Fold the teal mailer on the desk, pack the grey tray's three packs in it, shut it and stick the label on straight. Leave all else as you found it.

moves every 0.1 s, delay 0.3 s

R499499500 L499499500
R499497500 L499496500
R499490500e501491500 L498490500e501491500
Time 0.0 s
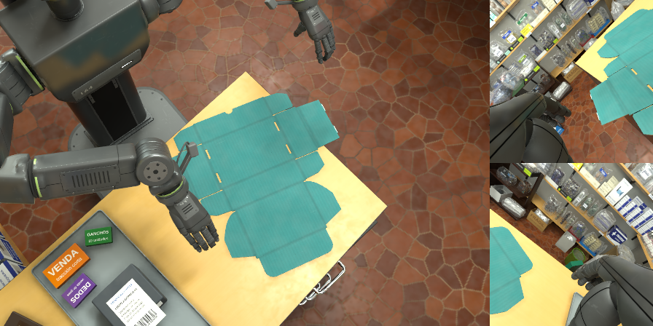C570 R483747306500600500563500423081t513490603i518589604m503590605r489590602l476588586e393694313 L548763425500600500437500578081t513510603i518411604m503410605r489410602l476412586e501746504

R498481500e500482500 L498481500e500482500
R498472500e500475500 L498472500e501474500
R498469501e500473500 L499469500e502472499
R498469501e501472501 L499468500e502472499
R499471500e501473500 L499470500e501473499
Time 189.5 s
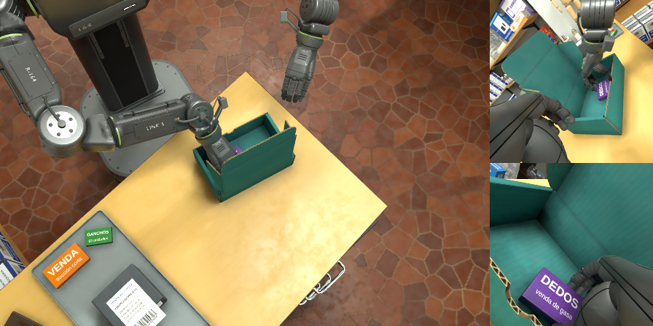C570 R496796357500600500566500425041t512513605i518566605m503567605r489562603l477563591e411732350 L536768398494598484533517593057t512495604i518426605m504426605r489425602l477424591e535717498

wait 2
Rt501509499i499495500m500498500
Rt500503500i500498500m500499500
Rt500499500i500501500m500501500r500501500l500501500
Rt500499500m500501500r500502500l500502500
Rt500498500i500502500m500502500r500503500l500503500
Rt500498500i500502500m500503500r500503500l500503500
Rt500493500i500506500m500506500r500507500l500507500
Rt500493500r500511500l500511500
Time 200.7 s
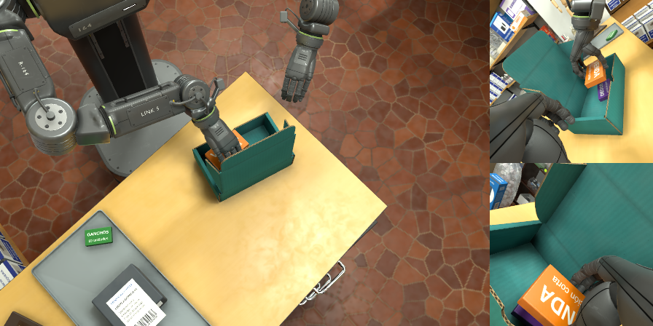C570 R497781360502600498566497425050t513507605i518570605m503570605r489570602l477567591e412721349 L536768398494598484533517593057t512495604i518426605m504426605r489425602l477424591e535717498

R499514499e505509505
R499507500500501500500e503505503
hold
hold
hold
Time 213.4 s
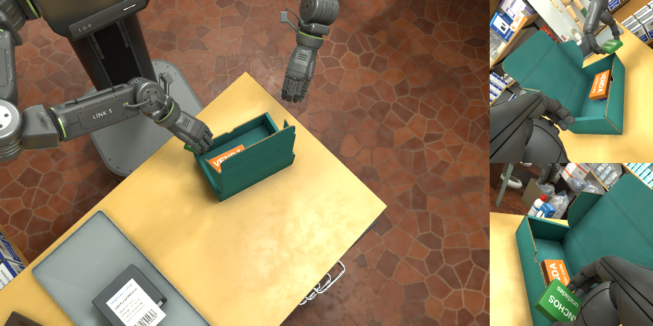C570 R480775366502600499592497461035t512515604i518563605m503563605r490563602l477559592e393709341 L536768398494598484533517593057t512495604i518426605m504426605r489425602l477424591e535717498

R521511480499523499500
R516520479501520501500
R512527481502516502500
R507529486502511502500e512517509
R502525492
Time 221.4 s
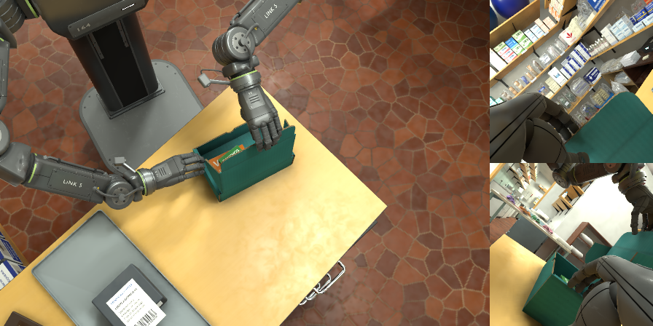C570 R472786351548583529576444534055t512507605i518573605m504576604r490572602l477571593e378716338 L514737347517590461464543583024t513478605i518443605m504443605r489442602l477440592e538714449

Ri500497500m499492501
hold
Rm499491501 L502500500
hold
Ri499497500m499491501
Rm499490501
hold
Rm499489501
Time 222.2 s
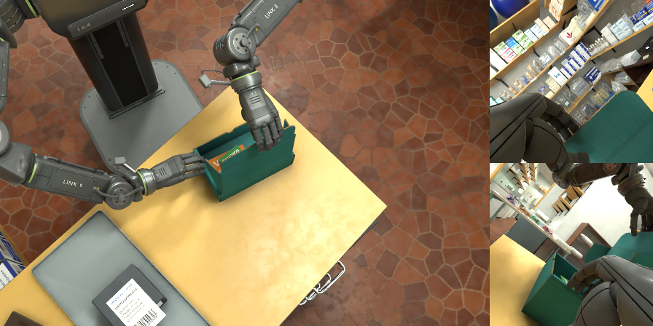C570 R472786351548583529575444534054t512507605i518572605m504575605r490572602l477572593e378717338 L514737347517590461464543583024t513478605i518443605m504443605r489442602l477440592e538714449

Ri500499500
Rm499488501 Lt500494500i500504500m500504500r500505500l500505500
Rm499488500
Ri501500500 Lt500494500i500504500m500504500r500506500l500505500
Ri501501500m499488500 Lt500494500i500505500m500504500r500506500l500505500
Rm499487499 Lt500495500m500504500r500506500l500505500
Ri500501500 Lt500495500i500505500m500504500r500506500l500505500
Lt500494500i500505500m500505500r500506500l500505500
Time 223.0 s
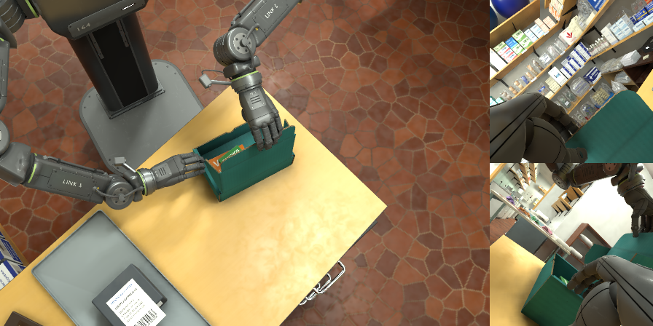C570 R472786351549582529575444534053t512507605i517570605m504574606r490572602l477572593e378717338 L514737347517590461464543583015t513473605i518446605m504446605r489447602l477445592e538714449

Rm499487499 Lt500494500i500505500m500504500r500505500l500505500
Rm499486499 Lt500498499i500505500m500505500r500502499l500505500
Lt500499499i500501500m500505500l500504500
L500500500t500497499i500502499m500503500r501502499l500503500
Lt501483495i499507498m500501499l500501500
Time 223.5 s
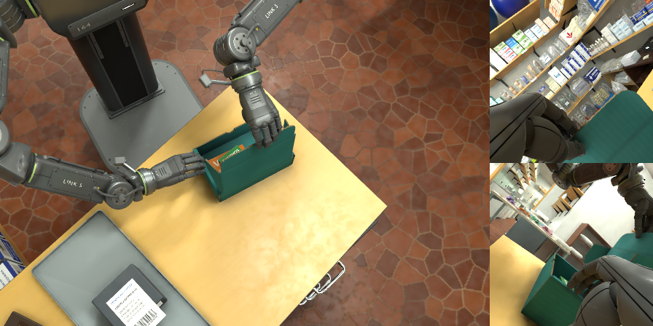C570 R472786351549582529575444534053t512507605i518571605m503573605r490572602l477573592e378717338 L514737347517590461464543583002t513467606i518453606m504453605r489455603l477453592e538714449

Lt503472488i499512495m500503497r501502499l500501499
Rm499485499 Lt504466483i499516493m500506496r501504498l501502499
Li499517492m500507496
Lm500508496
Rm500485498l500502499
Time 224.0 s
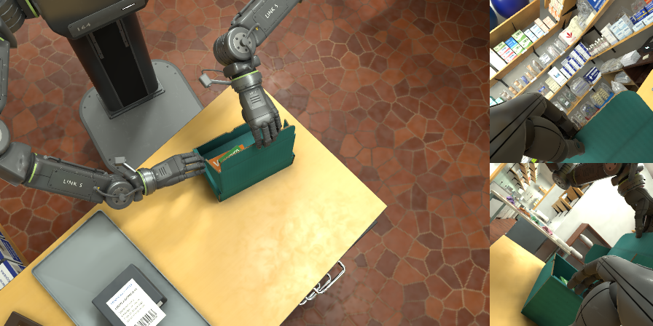C570 R472786351549582529575444534053t512507605i518571605m503573605r490572602l477573592e378717338 L514737347517590461464543583000t513465605i517454606m504454605r490455603l477455592e538714449

Rm500484498
hold
Rl499502499
L500500501498500499500
L499501502493500497500
L498502505487500494500
Rm499484498 L497503507482500493500
Rm499483498 L496504508480500492500
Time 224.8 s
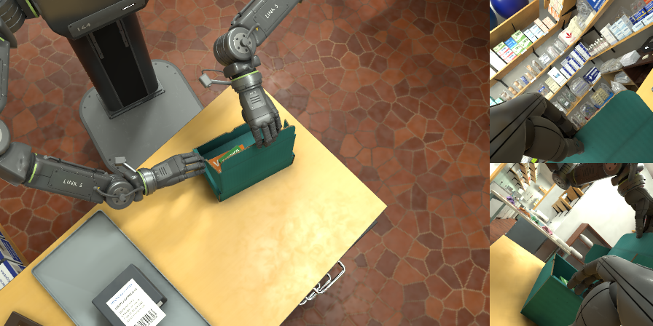C570 R472786351549582529575444534053t512507605i518571605m503573605r490572602l478572593e378717338 L514737347517590461465543583000t513465605i516454606m502455605r490455603l477455592e538714449

L496505509479499492500
L496507509479499492500
L496510508479500492500t503469484r500504498e498524510
Rm500483498 L497514507480500492500
L500520501480500492500
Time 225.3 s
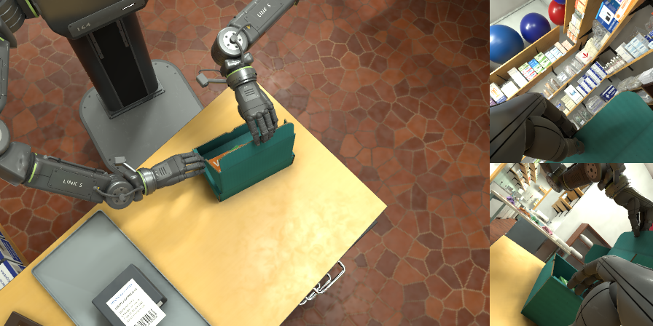C570 R472786351549582529575444534052t512507605i518571605m503572605r490572602l477571593e378717338 L513738349526576441471565571000t513465605i517454606m502455605r490455603l477454592e539722455

L504526495481500493500
Rm501483498 L507530489483500494500t503471485m502509495l501506498
L509530486487500496500
L509529485490500497500
L509528484492500497500i500518492l500502499
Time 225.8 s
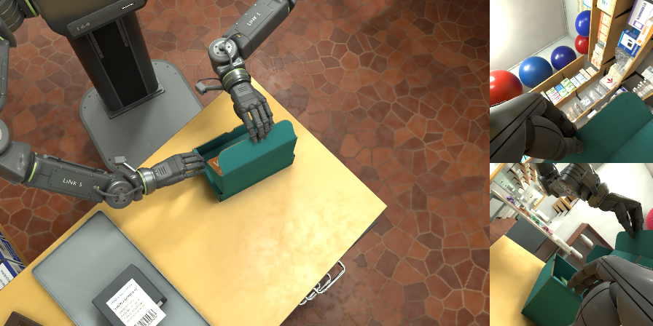C570 R472786351549582529575444534052t512507605i518571605m503572605r490572602l477571593e379717338 L512741351534552422481586548000t513463605i517453606m502454606r489454603l477452593e537732458

L509526484494500498500e492514486
L510525483r500503499l499500500
Rm500483498 L510526482498500500500
L509526484499500500500
Rm500482498 L506520489
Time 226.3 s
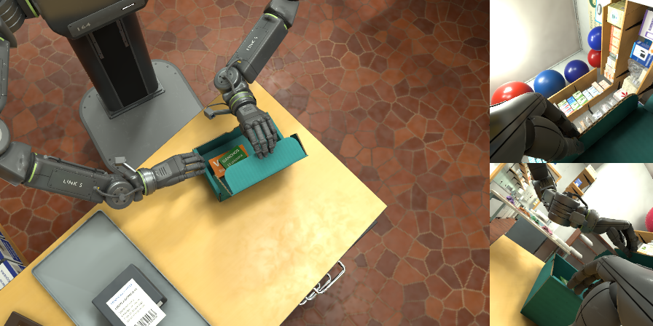C570 R472786351549582529575444534052t512507605i518571605m504572605r490572602l477572593e378717338 L516751345537536414486593534000t513464605i516454606m504454605r489455602l478457591e534741454

hold
Rm499482498 L501508499
L500506500
hold
hold
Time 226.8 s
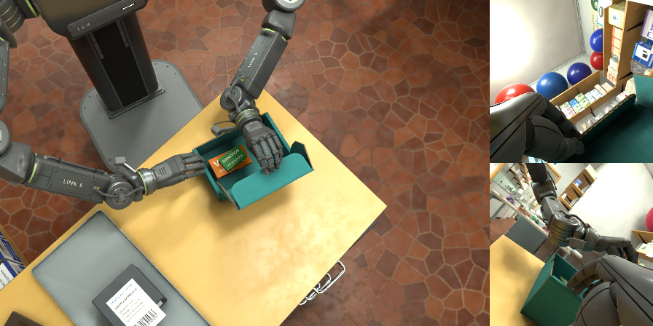C570 R472786351549582529575444534052t512507605i518571605m504572605r490572602l477572593e378717338 L519758339537532413488595530000t512464605i516453606m504452605r489453603l477457591e531745449

Lt501485494i501510496m500506497r501502499
Lt500501500i500501500m500501500r500501500
Li500499500m500499500r500499500l500499500
Lt500501500i499499500m500498500r500498500l500498500
Lt500501499i499499499r500498499l500497500
Lt500502499i499499499m500498499r500498499l500496500
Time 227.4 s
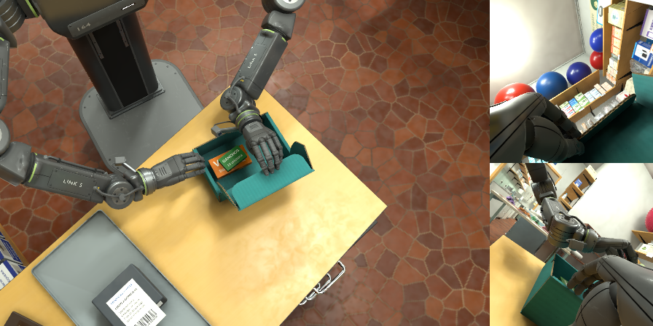C570 R472785351549582529575444534052t512507605i518571605m503572605r490572602l477572593e378717338 L519759339537533413488595530002t512466605i517451607m504451606r489453603l477457591e531745449

Lt500510499i500494498m500492499r500495499l499491500
Lt500514500i501488498m500488499r500489499l499488501
Lt500518500i502482498m499481499r501481499l499484501
Lt500518500i502478497m499480499r501478498l500482501
Lt500519500i503476497m499482500r502476497l500480499
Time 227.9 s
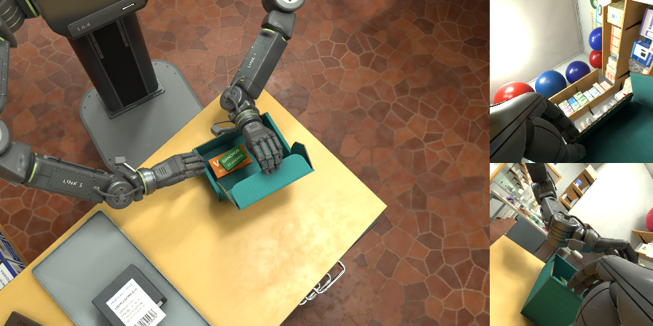C570 R472785351549582529575444534052t512507605i518571605m503572605r490572602l477572593e378717338 L519759339537534413487594531014t512471604i516446605m504445605r489447602l476450591e531745450

Lt500519500i501483499m500484501r501483499l500482496
Lt500515500i500494502m500489501r500490501l501483493
Lm500495501r499498502l502489494
Lm500501500l502491494
Li500501501
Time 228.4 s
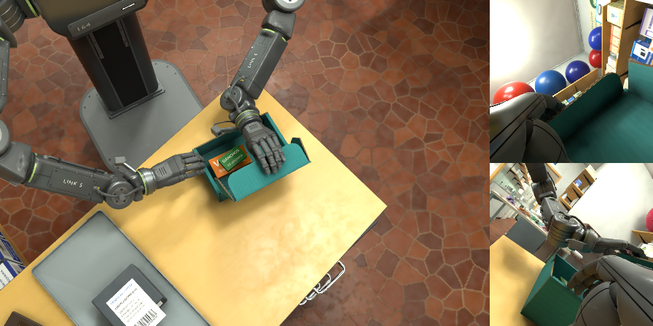C570 R472785351549582529575444534052t512507605i518571605m503572605r490572602l477572593e378717338 L519760339537534413487594531071t512499605i519415603m503417605r490416600l476420590e531745449

hold
Ll500499499
L499499501501500501500
L497495505504500502500l500501500
L496491508506500503500
Rm500482498 L495490509507500503500l499501500
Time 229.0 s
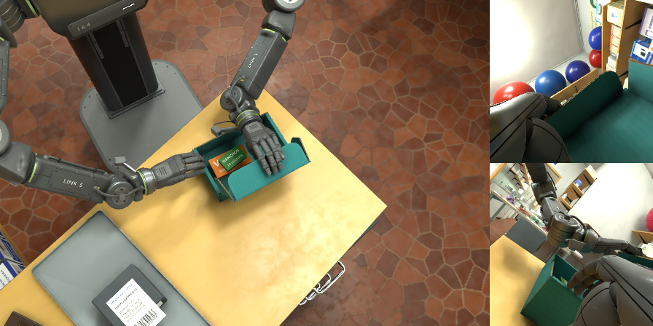C570 R472785351549582529575444534052t512507605i518571605m503572605r490572602l477572593e378717338 L519760339537534413487594531076t512505605i518416605m503416605r489416602l478412585e531745449

L494490509507500503500l499500500
L494489509508500503500l498500500
L494489510508500504500
L494489511509500504500
L493489511509500504500
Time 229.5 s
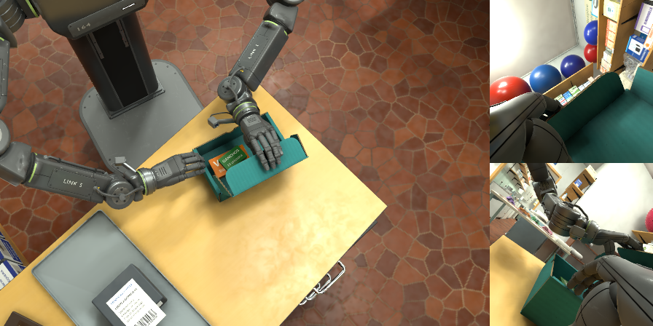C570 R472785351549582529575444534052t512507605i518571605m503572605r490572602l477572593e378717338 L517757342535542417484591539076t512505605i518416605m503416605r489416602l478416588e533742452

L493488511510500504500l500498499
L493489511510500504500l500498499
L493489511510500505500e506482504
L493489511511500505500
L494489510512500505500l500499500
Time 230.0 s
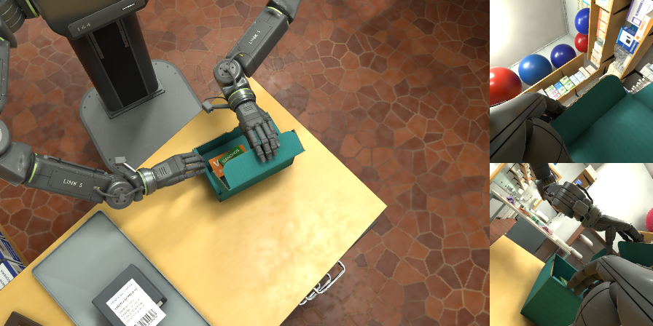C570 R472785351549582529575443534052t512507605i518571605m503572605r490572602l477572593e378717338 L515752347533555423479584550076t512505605i518416605m503416605r489416602l477418589e536737456

L496490506513500505500
Rm500483497 L499493500514500506500
L503496494515500506500
L506497490515499507500
Rm500483498 L507498487515499507500
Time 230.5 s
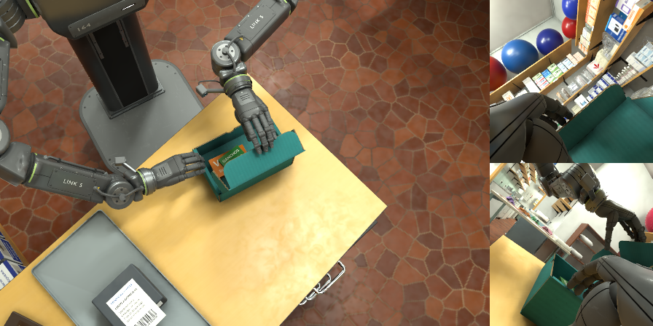C570 R472785351549582529575443534052t512507605i518571605m503572605r490572602l477572593e378717338 L512748352529569433473573563076t512505605i518416605m503416605r489416602l477416588e538729457

L508499486516499507500
L508499485516499507500
L509499485516499507500e497482482
L507499488513500506500e497485485
L504499493e498491491
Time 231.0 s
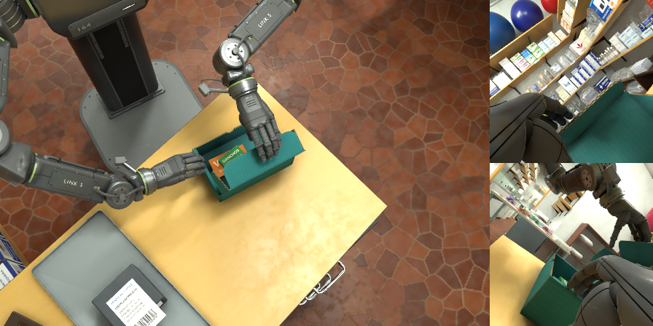C570 R472785351549582529575444534052t512507605i518571605m504572605r490572602l477572593e378717338 L514748348522584451466554577076t512505605i518416605m503416605r489416602l477416588e538723452

Rm499483498 L501499497503500502500e499497496
Le500499499
hold
hold
hold
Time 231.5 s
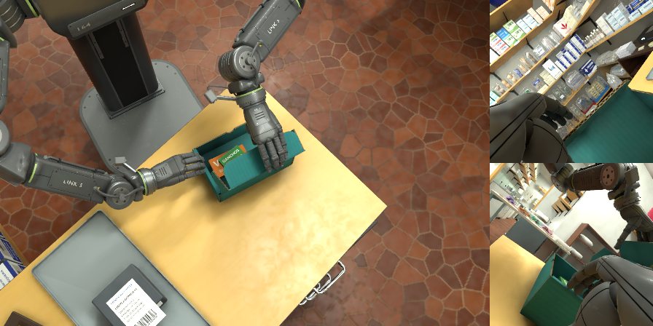C570 R472785351549582529575444534052t512507605i518571605m504572605r490572602l477572593e378717338 L517748344515593466463538585076t512505605i518416605m503416605r489416602l477416588e537718446

L500501500
hold
hold
L499502500
hold
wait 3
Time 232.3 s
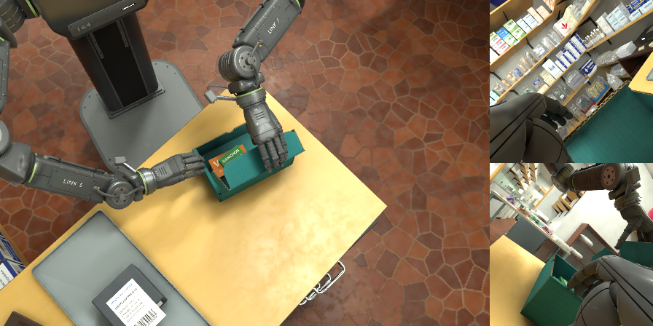C570 R472785351549582529575444534052t512507605i518571605m503572605r490572602l477572593e378717338 L517748344515593466462538585076t512505605i518416605m503416605r489416602l477416588e537718446

L502508495507500503500
L504516492514500506500
L501520497517500508500
L495518507516501507500
L488509520512500505500
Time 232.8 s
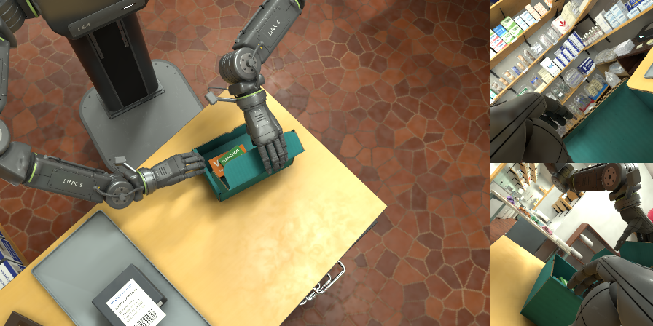C570 R472785351549582529575444534052t512507605i518571605m503572605r490572602l477572593e378717338 L517749344515593467462536585076t512505605i518416605m503416605r489416602l477416588e537718446

Rm500483498 L483501530507500503500e504493511
L479497537504500502500
L478498540
L477503540503500501500e506497520
L478508539503500501500i499501501e504492520
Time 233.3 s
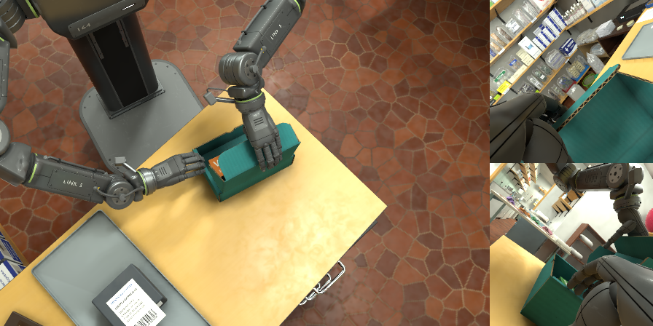C570 R472785351549582529575443534052t512507605i518571605m503572605r490572602l477572593e378717338 L513754350506599487460514591077t512505605i518416605m503416605r489416602l477416588e536716444

L478514538504500502500e504492517
Re506500500 L480519535504500502500i499502501e503491514
L484526529504500502500i500504501e502498510
L489532520504500502500e501506504
L497533506504500502500i500504500m500502500e499510497
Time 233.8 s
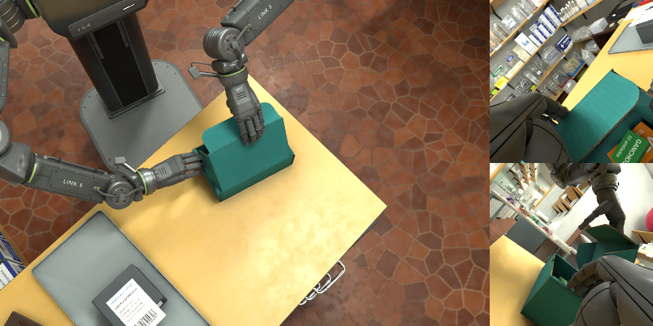C570 R472785351549582529575443534052t512507605i518571605m504572605r490572602l477572593e378717338 L504757367504599491460510591078t512505605i517414605m503415605r489416602l477416588e538714453

L503530494504500502500i500503500m500502500
L504521491i500503500
Li500502500
hold
hold
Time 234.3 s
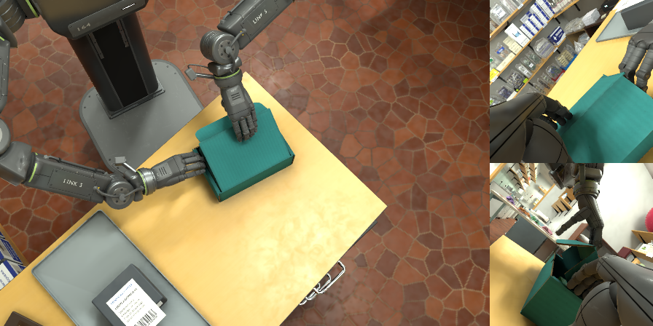C570 R472785351549582529575444534052t512507605i518571605m503572605r490572602l477572593e379716338 L501768373502600495460505591076t512505605i517417605m503416605r489416602l477416588e539715454

hold
L501501499496500498500t500495500r500506500l500502501
L501502498492500496500t500490500r500512500l500507503
L501503498488500495500t500489500r500513500l500508503
L501503497487500494500t500498500i500502500r500503500l500505502
L502503496488500494500t501497501i500507501m500502500r500498500l500501500
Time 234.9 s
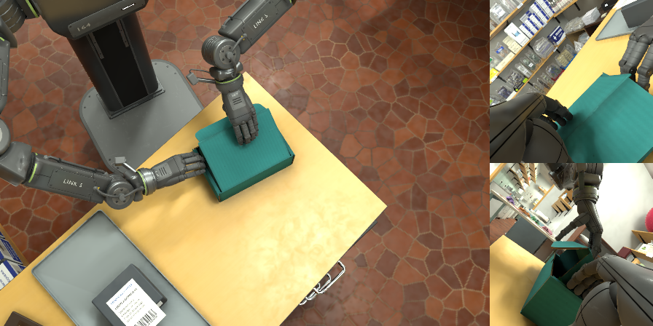C570 R472785351549582529575443534052t512507605i518571605m503572605r490572602l477572593e379716338 L501771371503600494459507591072t512502605i517418605m503417605r489419602l477417588e539717453

L502502496489500495500i500505501l500499500
L502501495489500495500t501494500i500505500m500504500r500501500l500501501
L502501495489500495500
L502500496490500496500
L501501496492500497500t501495500i500503500m500503500r500502500l500503500
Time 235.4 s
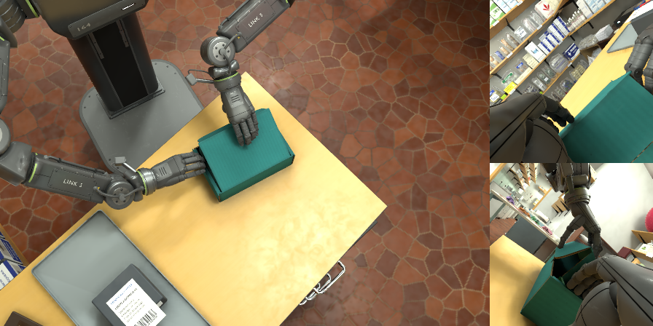C570 R472785351549582529575444534052t512507605i518571605m503572605r490572602l477572593e379716338 L502772369510597477461525588064t512498605i517424606m503419605r489424602l477422591e539721456

L501501497495500498500t501494500i500503500m500504500l500503500
L500501498497500498500i500504500m500504500l500503500
Lt501494500i500503500m500504500r500501500l500502500
L500500499t501493500i500503500m500504500r500501500l500503500
Li500503500l500503500
